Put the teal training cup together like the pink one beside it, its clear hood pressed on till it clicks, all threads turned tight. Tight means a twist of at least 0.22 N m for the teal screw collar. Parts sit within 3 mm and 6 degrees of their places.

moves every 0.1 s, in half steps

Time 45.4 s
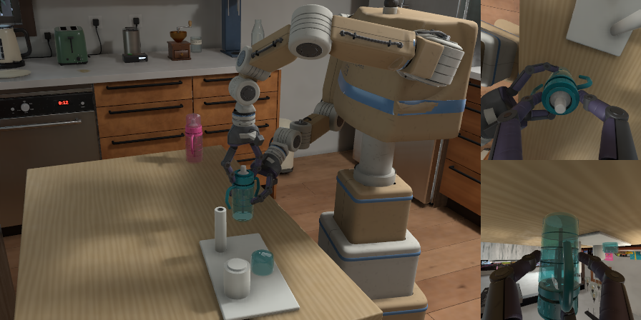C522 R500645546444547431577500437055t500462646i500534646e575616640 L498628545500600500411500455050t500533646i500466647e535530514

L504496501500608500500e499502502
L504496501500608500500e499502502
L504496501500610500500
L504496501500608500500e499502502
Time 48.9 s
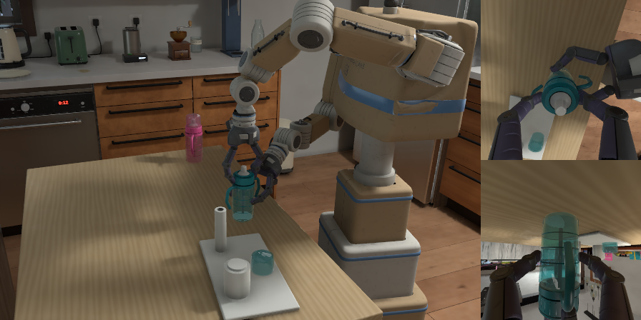C522 R500645546444547431578500437055t500462646i500534646e575616640 L499629545500600500586500552050t500533646i500466647e536526516

L502494501500520500500
hold
hold
Lt500487497i500520495
Lt500495499i500507499
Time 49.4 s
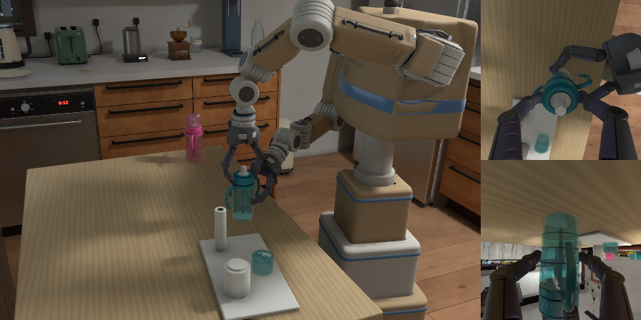C522 R500645546444547432577500437055t500462646i500534647e575616640 L499629545500600500589499545050t500533646i500466647e536525517

Lt500501500i500499500
Lt500503500i500497500
Lt500505500i500495500
Lt500508500i500492500
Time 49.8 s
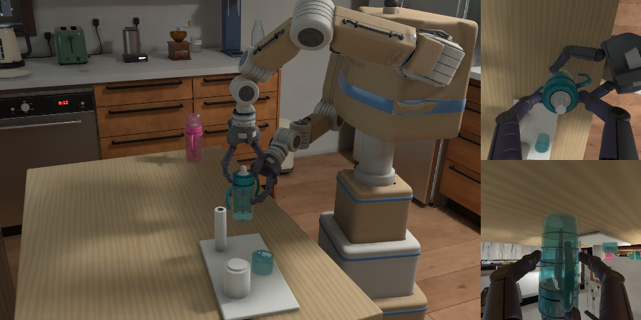C522 R500645546444547431578500437055t500462646i500534646e574616640 L499628545500600500590500544059t500537646i500462647e536525517

Li500495500
Lt500503500
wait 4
L504500501
hold
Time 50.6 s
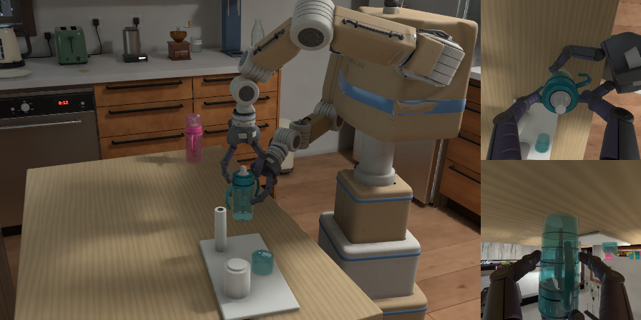C522 R500645546445547431578500437055t500462646i500534646e574616640 L499629545500600500590500544067t500542646i500458647e536525517

hold
hold
L502480501499496502500t500501500i500499500
L504460495499490504500
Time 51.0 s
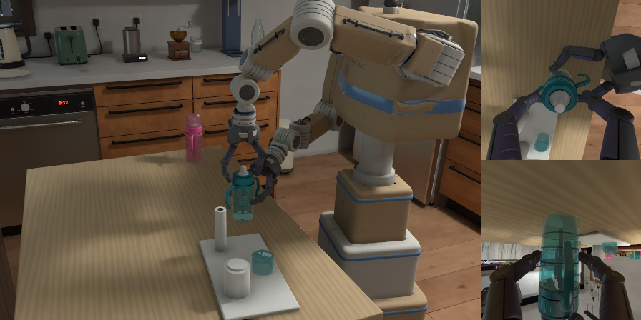C522 R500645546445547431578500437055t500462646i500534646e574616640 L499627545500600500589500546068t500542646i500458647e536524517

L508442475499474508500
L511440451497458512500t500501500
L516456422499452514500
L521478405499454513500e523490404
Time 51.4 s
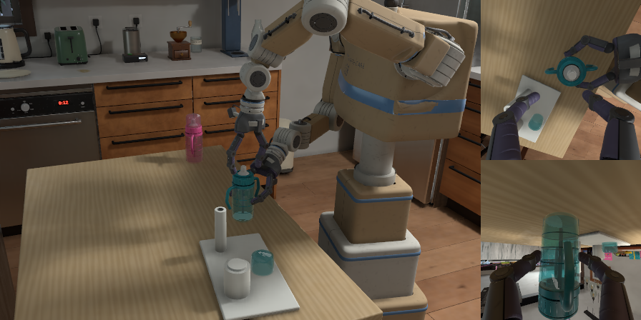C522 R500645546445547431578500437055t500462646i500534646e574616640 L501617533491600498573508568069t500543646i500458647e540516506

L522494397502456512500e524516391
L522498397502458512500e530524393
L522498397501458513500e537520403
L522498397501456513500e545524404
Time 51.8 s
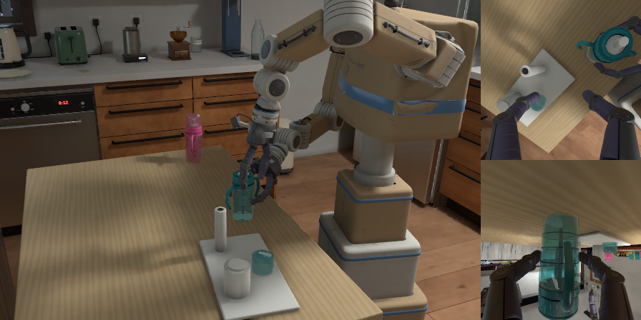C522 R500645546445547431578500437055t500462646i500534646e574616640 L504617512483598496548512587069t500543646i500458647e547518483

L523498399503458514500e551528410
L522500397503458514500e560536410
L520502400505456515500e562538419
L521512405507454516500e564550426
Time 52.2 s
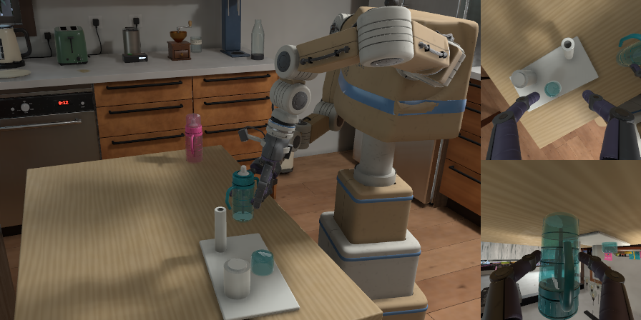C522 R500645546445547431578500437055t500462646i500534646e574616640 L508617493476597494522512597069t500543646i500458647e559525464

L517540425508452518500e553558442
L513570447510450519500
L508586475510454517500
L505586493509462516500
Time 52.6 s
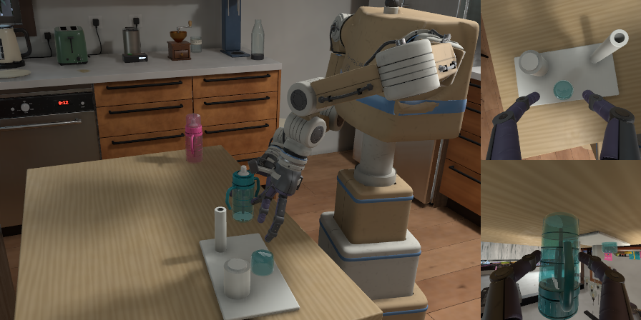C522 R500645546445547431578500437055t500462646i500534646e574615640 L510632480466594490484504599069t500543646i500457647e567537455

L503570503506472513500
L502550505505480509500
L500524504504490506500
hold
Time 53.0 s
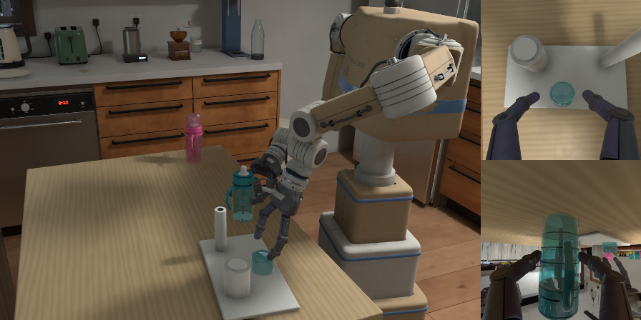C522 R500645546445547431578500437055t500462646i500534646e574616640 L510641480462592489471500596069t500543646i500457647e566545455

hold
hold
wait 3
L500496504
hold
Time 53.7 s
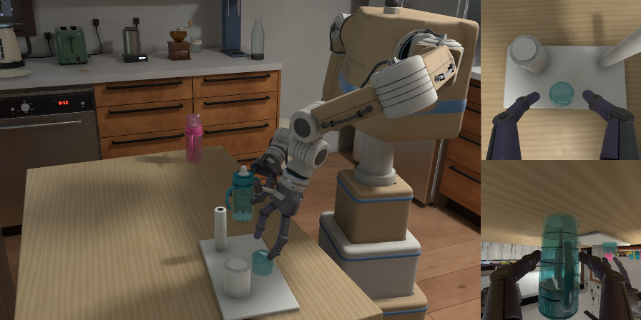C522 R500645546445547431578500437055t500462646i500534646e574615640 L510641480462592489472500596069t500543646i500457647e566545455

hold
hold
L501510503t500495500i500505500
L501522503e499526504
L501532503t500499500i500500499
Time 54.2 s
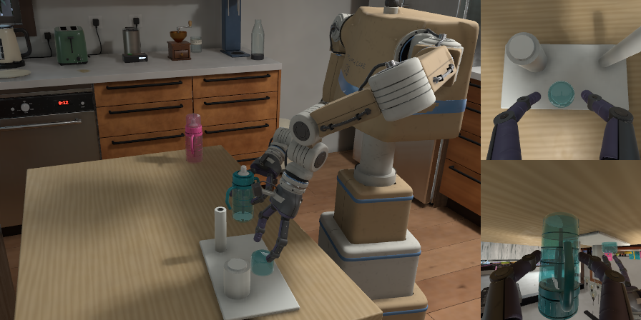C522 R500645546445547431578500437055t500462646i500534646e574616640 L509643481462592489472500596065t500541646i500459647e566547455

L501532503t500495499i500507499
L500528504t500499500i500501500
L501524503t500494499i500509499
L502512501t500501500i500499500
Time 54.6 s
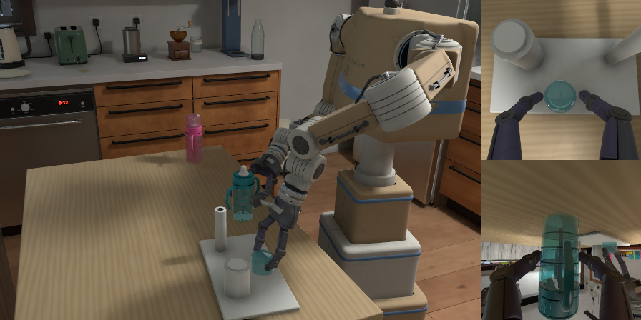C522 R500645546445547431578500437055t500462646i500534646e574616640 L509650481462592489472500596056t500537646i500464646e565551456

Lt500501500
hold
Lt500495500i500505500
L501496503t500495500i500505500
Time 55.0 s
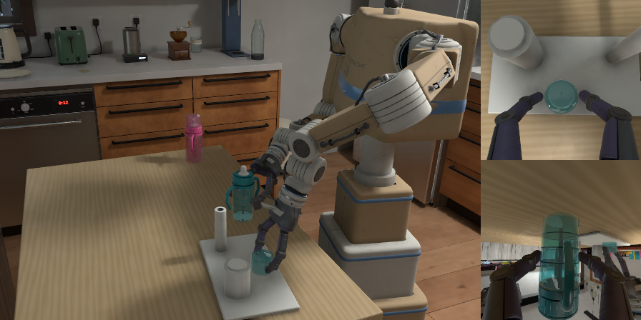C522 R500645546445547431578500437055t500462646i500534646e574616640 L509651481462592489472500596056t500537646i500464646e565552456

Lt500495500
Lt500500501i500500501
Lt500494499i500509498
Lt500488497i500519495
Lt500483495i500526492
hold
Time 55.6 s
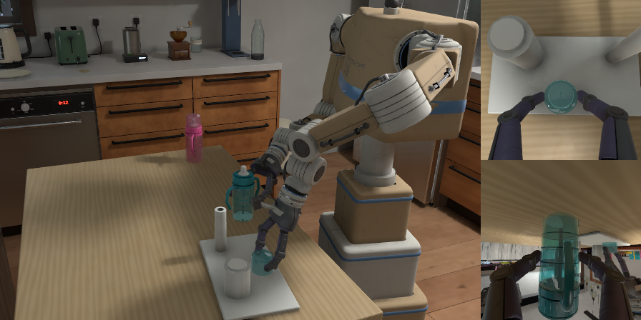C522 R500645546445547431578500437055t500462646i500534646e574616640 L509651481462592489472500596047t500532646i500468646e565552456

Lt500483496i500525493
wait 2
L501476503
L501452503500504500500
L502424505498508499500
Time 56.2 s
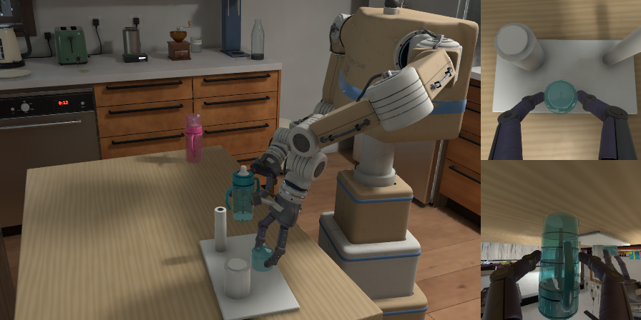C522 R500645546445547431578500437055t500462646i500534646e574616640 L509647481462592490473500596047t500532646i500468646e566550455

L500404511499510497500
L499392519501512498500
L496390531501516498500
L495392545498518499500e491440512
